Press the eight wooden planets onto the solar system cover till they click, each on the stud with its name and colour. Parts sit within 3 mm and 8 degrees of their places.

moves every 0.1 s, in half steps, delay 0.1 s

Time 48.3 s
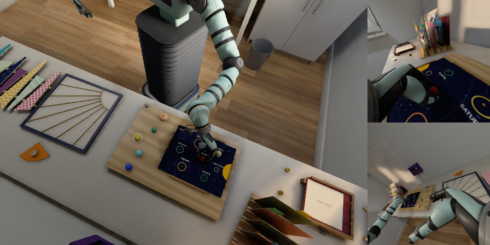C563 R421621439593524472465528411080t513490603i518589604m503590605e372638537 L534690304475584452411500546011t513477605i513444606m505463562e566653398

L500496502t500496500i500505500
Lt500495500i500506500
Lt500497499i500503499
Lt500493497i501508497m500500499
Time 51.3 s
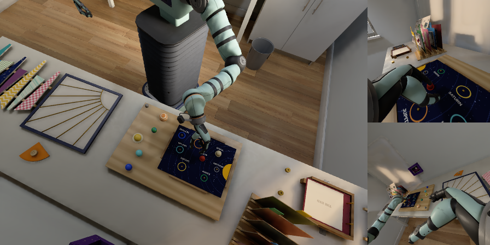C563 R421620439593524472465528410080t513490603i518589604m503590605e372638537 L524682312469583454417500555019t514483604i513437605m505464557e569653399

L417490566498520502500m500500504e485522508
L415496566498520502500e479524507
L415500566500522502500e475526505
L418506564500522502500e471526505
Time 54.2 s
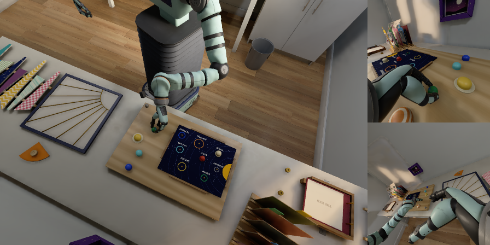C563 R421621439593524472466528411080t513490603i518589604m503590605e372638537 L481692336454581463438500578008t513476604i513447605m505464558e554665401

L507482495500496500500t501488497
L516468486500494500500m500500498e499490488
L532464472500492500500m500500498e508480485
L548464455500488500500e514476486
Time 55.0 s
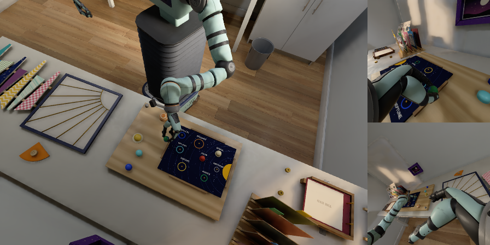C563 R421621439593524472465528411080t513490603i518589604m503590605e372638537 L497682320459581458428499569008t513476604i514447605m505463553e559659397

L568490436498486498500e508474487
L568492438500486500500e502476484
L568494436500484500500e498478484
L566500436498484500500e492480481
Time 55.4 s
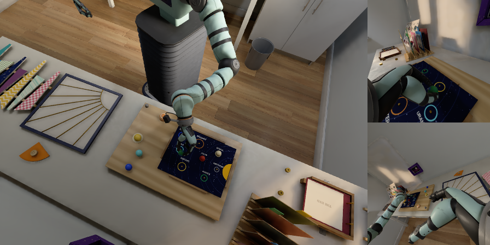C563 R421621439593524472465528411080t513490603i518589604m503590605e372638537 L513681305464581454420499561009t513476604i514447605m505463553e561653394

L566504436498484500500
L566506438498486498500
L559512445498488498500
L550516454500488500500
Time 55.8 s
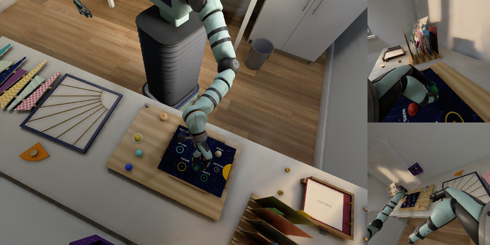C563 R421621439593524472465528411080t513490603i518589604m503590605e372638537 L528683290470581450414500551009t513476604i514447605m505463553e559648390

L534518470500490500500
L518520484498494500500
L507512495
hold
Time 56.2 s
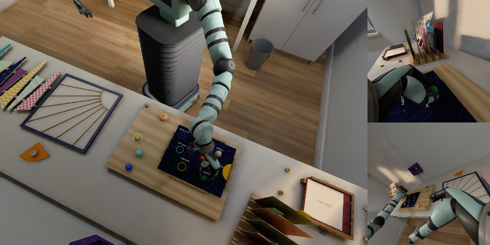C563 R421621439593524472465528411080t513490603i518589604m503590605e372638537 L535688283472581448411499546009t513476604i514447605m505463553e554647387

hold
hold
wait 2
L498496504500498500500
hold
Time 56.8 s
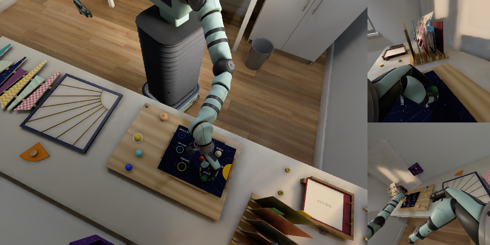C563 R421621439593524472465528411080t513490603i518589604m503590605e372638537 L535688283473581448411500546009t513476604i514447605m505463553e553647387

hold
hold
L501498504
L501500504
L502504502
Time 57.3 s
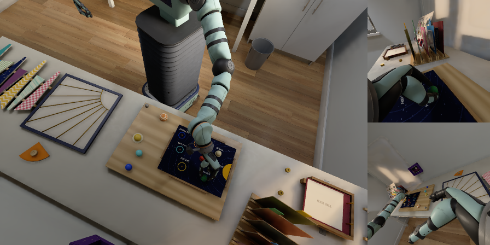C563 R421621439593524472466528411080t513490603i518589604m503590605e372638537 L535688284473581447411500545009t513476604i514447605m505463553e553647387

L500508502
L500504504
hold
hold
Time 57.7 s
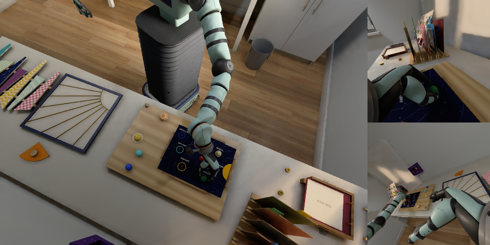C563 R421621439593524472465528411080t513490603i518589604m503590605e372638537 L535690284473581447411500545009t513476604i514447605m505463553e552648387

L500498502t503485495i502516494
L500502502t504472488i505527486m500500501
L500506504t506461478i508537475
L500510504t505461477
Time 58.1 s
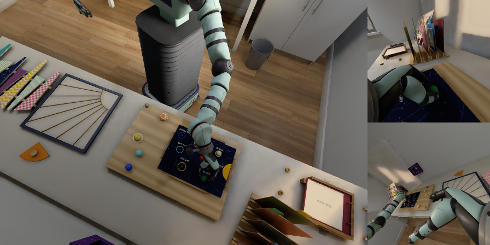C563 R421621439593524472466528411080t513490603i518589604m503590605e372638537 L535690284473581447411500545008t514476604i513448605m505463553e552648387

L500514502t504461477i508537476m500500499
L500516502
L500516502
hold
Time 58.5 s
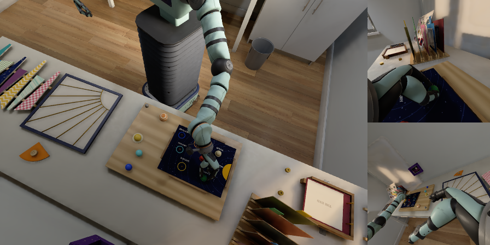C563 R421620440593524472466528410080t513490603i518589604m503590605e372638537 L535691284473580447411500545007t517475604i514448605m505463553e552648387

hold
L500510500t499478492i503521491
L500504500t500501500i500501500
L500498500i500499500
L498492500502502500500t500501500i499498500
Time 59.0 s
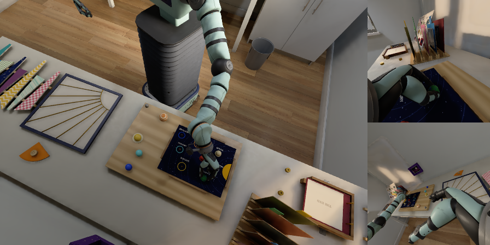C563 R421621440593524472466528410080t513490603i518589604m503590605e372638537 L535691284474581447411500545009t517477604i514447605m505463553e552648387

L491476505500504500500t500501500i499498500
L480460512500508500500t500502500i500498500e516488500
L459456525500512500500t499508500i500492500m500501504e516490502
L437460535500514500500t497512500i499487500m500501506
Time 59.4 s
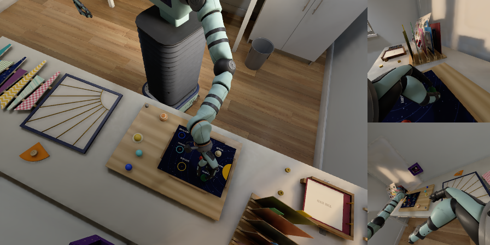C563 R421621439593524472465528411080t513490603i518589604m503590605e372638537 L531686285471581449413500549012t517478604i514444605m505463553e554647387

L420468541500516502500i499489500m500501506
L412478546500518502500t497506500m500500505
L410486545500518500500m500500504
L408492545500518500500e478514499
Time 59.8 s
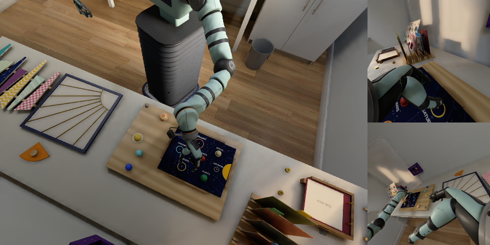C563 R421621439593524472466528411080t513490603i518589604m503590605e372638537 L513680294465581452420500560028t514489604i513433605m505464560e555649389

L408496545500518500500
L408500545500518500500
L408502545500518502500
L410504543500518502500e460514499
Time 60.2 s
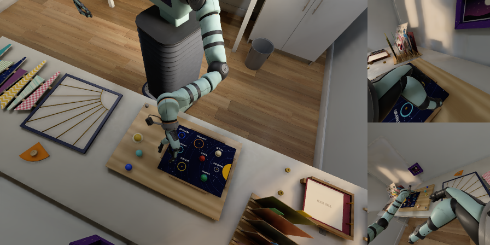C563 R421621439593524472466528411080t513490603i518589604m503590605e372638537 L492680304459581457428501570029t513490604i513432605m505464562e549653389

L417508538500516500500e460510499
L428510531500514500500e462510499
L447510522500512500500
L464508512500508500500
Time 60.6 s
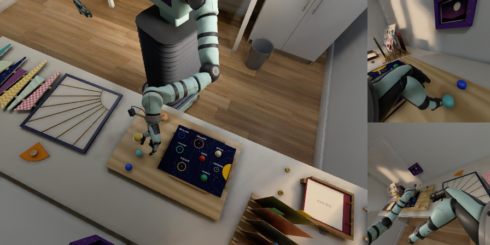C563 R421621439593524472466528411080t513490603i518589604m503590605e372638537 L474683311454581462437501578029t513490604i513432605m505464562e541656389

L483504508
hold
L502496502
hold
hold
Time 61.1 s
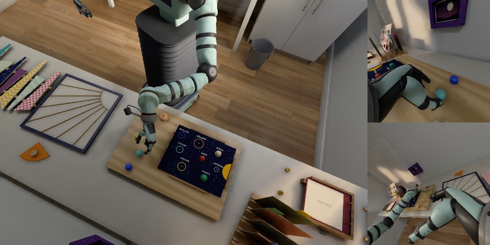C563 R421621439593524472466528411080t513490603i518589604m503590605e372638537 L470684312454581464439501579029t513490604i513432605m505464562e538657389

hold
L502498500
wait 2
L496508498t500496500i500503500
L491520493t500494500i500505500
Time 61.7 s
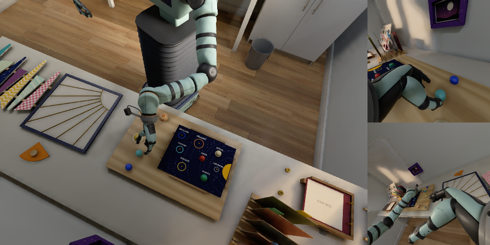C563 R421621439593524472466528411080t513490603i518589604m503590605e372638537 L471684312453581464439501579029t513490604i513432605m505464562e538657389

L487524490
L487524492t500495500i500505500
L491516495i500505500
L494510497t500496500
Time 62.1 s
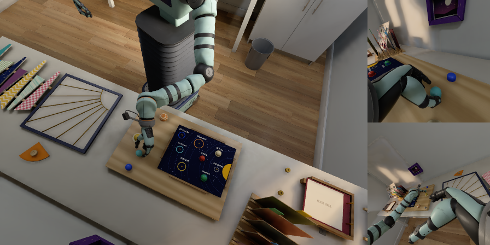C563 R421621439593524472465528411080t513490603i518589604m503590605e372638537 L468690309454581464439501579021t513484604i513437605m505464562e534658389

Li500504500
Lt500496500i500504500
Lt499496500i500504500
Lt499496500i500505500
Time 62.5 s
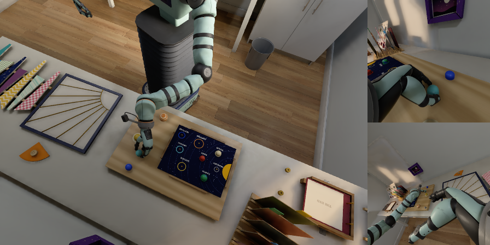C563 R421621439593524472466528411080t513490603i518589604m503590605e372638537 L467692309454581464439501579015t513480604i513442605m505464562e532658389

Lt500499500i500502500
Lt501495499i501506499m500500499
Lt501492498i501508498m500500497
hold
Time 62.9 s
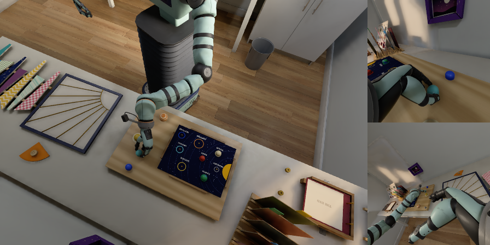C563 R421621439593524472466528411080t513490603i518589604m503590605e372638537 L467692309454581464439501579013t513479605i513443606m505464562e532658389

Lt500490497i501510497m500500497
Lt500490498m500500497
L502494502i501510497
L510482503500498500500t501489498m500500497
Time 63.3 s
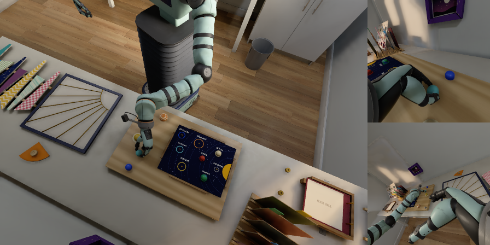C563 R421621439593524472466528411080t513490603i518589604m503590605e372638537 L467692309454581464439501579011t513478604i513444605m505464558e532658389

L522466505500494500500i501510497
L546462506500490500500m500500497
L569464509500488500500t501489497i501511497e550496502
L585470510500486500500t501487497i502512497m500499498e562496508
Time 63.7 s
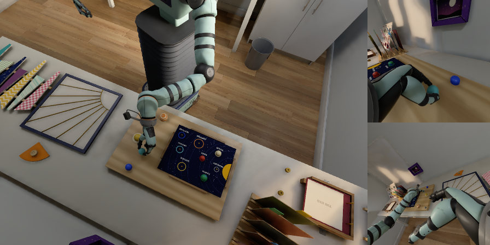C563 R421621439593524472466528410080t513490603i518589604m503590605e372638537 L472686309455581462436500576011t513478605i512445605m505464555e536658390

L595480512500484500500e563498514
L598490510500484500500e564500518
L596498510500484500500e562500522
L587508511500484500500e554500523
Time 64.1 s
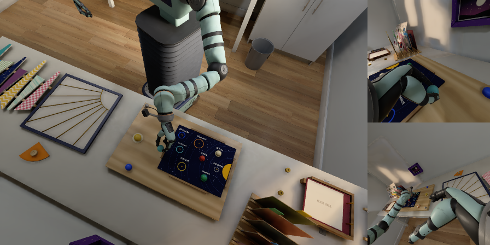C563 R421621439593524472466528410080t513490603i518589604m503590605e372638537 L492682312459581457428500569011t513477605i513444605m505463553e552657393

L573514509500486500500
L550518506500490500500
L530520506500494498500
L514512504
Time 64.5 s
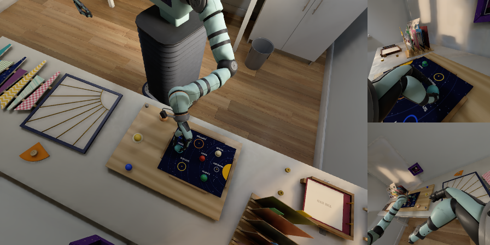C563 R421621439593524472466528411080t513490603i518589604m503590605e372638537 L508686313463580453421500561011t513477605i513444605m505463553e562657398

L502502502500498500500
hold
hold
hold
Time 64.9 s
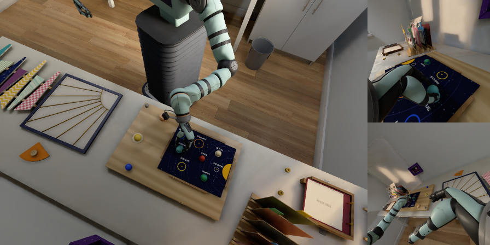C563 R421621439593524472466528411080t513490603i518589604m503590605e372638537 L510688313465581453420500560011t513477605i513444605m505463553e562658399

hold
L500498502
L500500504
L500506504
L500508502
L502504502
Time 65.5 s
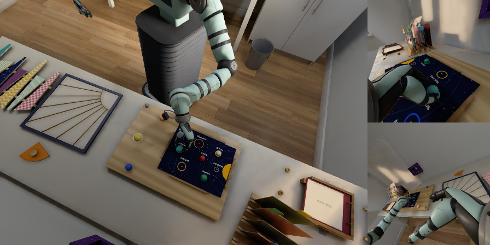C563 R421621439593524472466528411080t513490603i518589604m503590605e372638537 L510689314465581453420500560011t513477605i513444605m505463553e562659399

hold
hold
hold
L500500502t503478492i504523491m500500501
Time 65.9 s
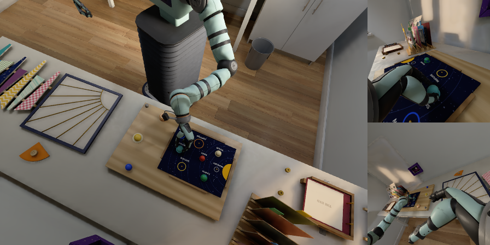C563 R421621439593524472466528411080t513490603i518589604m503590605e372638537 L510690314465581453420500560011t513477605i513444605m505463553e562659399

L500502502t505465483i507535482
L500506502t506460477i507539475
L502510502t505460477i504538475m500499500
L502516502m500499499
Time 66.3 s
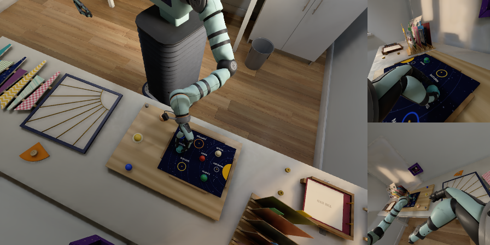C563 R421621440593524472466528410080t513490603i518589604m503590605e372638537 L510690314464580452420500560008t515475604i514446605m505463554e562659399

L502520502
hold
hold
hold
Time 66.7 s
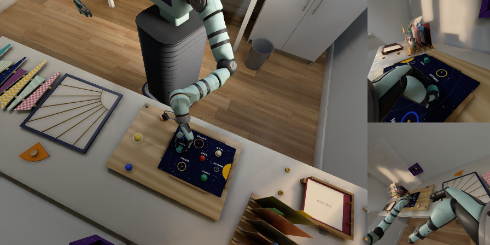C563 R421621440593524472466528410080t513490603i518589604m503590605e372638537 L510690314465580452420501560008t517475604i514446605m505462553e561659399

hold
L502510502t501469486i504531484
L502506502t500489497i501512497
L502502502t500501500i500499500
L501494504t500501500
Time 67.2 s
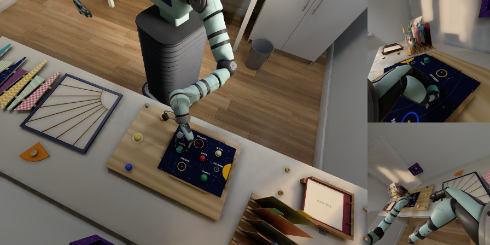C563 R421621440593524472466528411080t513490603i518589604m503590605e372638537 L510690314465580452420501560010t517476604i514445605m505462553e561659399

L499482510502504500500t500501500i500498500e506490497
L493468521502506500500t500501500i500498500e512488497
L486462547502508500500t499506500i500495500m500500501
L480466568500510498500t498511500i499489500m500501504
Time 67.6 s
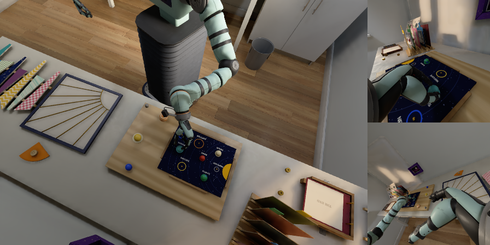C563 R421621439593524472466528411080t513490603i518589604m503590605e372638537 L509686317463581454422500563013t517478604i514443605m505462553e563658399

L474476579500512498500t497516500i499484500m500500505
L471486587502514498500t497514500i499487500m500500505
L469494591504514497500i499493500m500500505e493542539
L469498589504514497500m500501504e487546543
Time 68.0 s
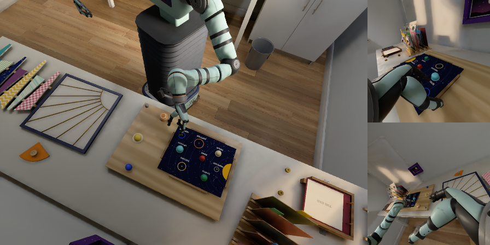C563 R421620439593524472466528410080t513490603i518589604m503590605e372638537 L503682335460582459428501570036t514493605i513427606m505462558e566662405

L470500581502512498500m500501503e480548546
L475504571502510498500m500501502e480542544
L479506554502508500500
L486506535500506500500
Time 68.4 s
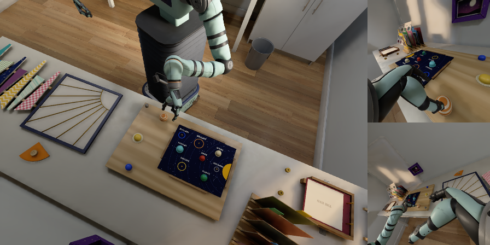C563 R421620440593524472466528410080t513490603i518589604m503590605e372638537 L496683352458583464435500576038t513496604i513426606m505463562e563672415

L492504517
L497500506
hold
hold
L496510498t500497500i500502500
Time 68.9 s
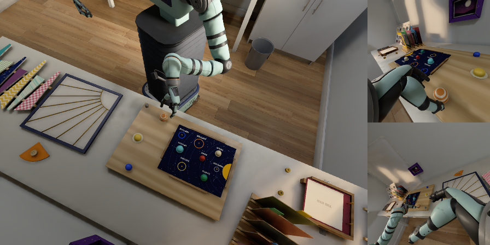C563 R421621439593524472466528411080t513490603i518589604m503590605e372638537 L494684355458583464436500577038t513496604i513426606m505464562e562673417

L491522493t500495500i500504500
L487526490
L489526491t500496500i500504500
L493518493t500496500i500504500
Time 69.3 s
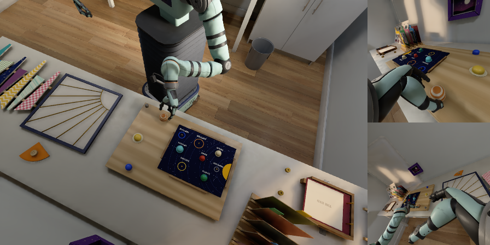C563 R421621439593524472465528411080t513490603i518589604m503590605e372638537 L492688353458583465436500577033t513492604i513429606m505464562e561674417

L494510497t500496500i500504500
Lt500496500i500505500e499496492
Lt500496500i500505500
Lt500496500i500505500
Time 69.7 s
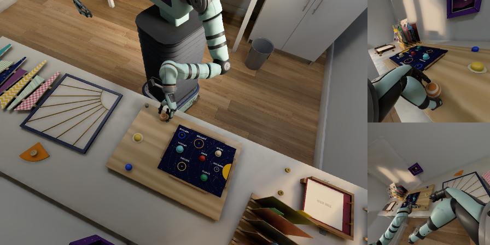C563 R421621439593524472466528411080t513490603i518589604m503590605e372638537 L491692352458583465436500577027t513488604i513434606m505464562e561673416

Lt500496500i500506500
Lt500496500i500506500
Lt499498499i500503499
Lt500493499i501507498m500500498
